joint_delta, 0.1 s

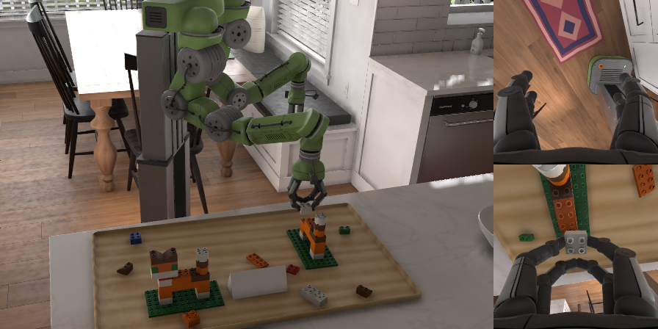R joints 22 -29 96 43 123 144 -98, 437 -346 126, -1 -1 -100, -95 -31 1, 24, tips 19 -19 146, 18 21 146, -18 6 141, -18 -4 140. L joints 40 -38 71 82 64 -153 114, 316 397 72, 0 0 -100, 0 -100 0, 126, tips 18 74 147, 18 -74 147, -18 -74 147, -18 74 147. Torso joints 812. Base. Camera 530 -1779 982, -17 87 -46, 98 20 3

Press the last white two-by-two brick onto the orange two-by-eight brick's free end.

R490494483513525472477486t499535480i499452470m500471480r500529479
